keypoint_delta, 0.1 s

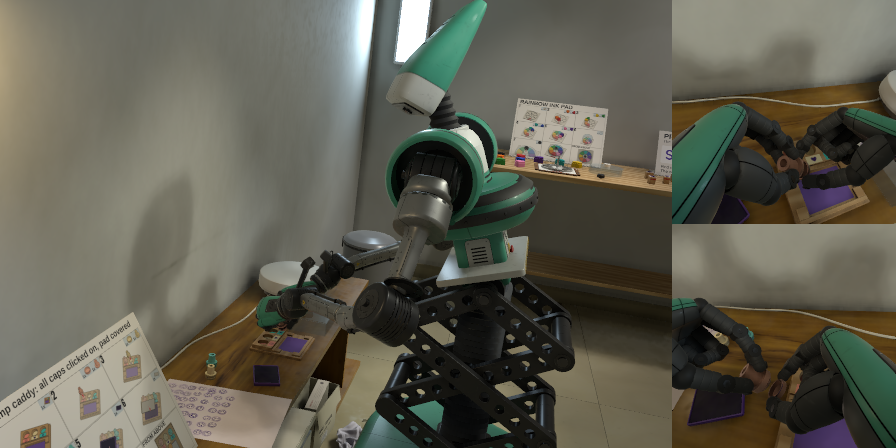R -62 742 1630, -17 70 -69, -96 5 29, 10, tips 16 30 124, 15 65 125, 7 45 64, -10 43 57, -22 41 52. L -70 716 1597, 24 70 67, 96 -4 -29, 9, tips 15 -35 124, 24 -57 125, 6 -60 125, -10 -43 56, -22 -42 51. Base. Camera 831, 3 27 96, 100 -10 0

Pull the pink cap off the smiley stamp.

R502501502490502504509501499t501507498i501493498m500500500r500500500l501500500 L500500499491502501508501496t501493498i499503499m500504499r500500500l500500500 B500500500
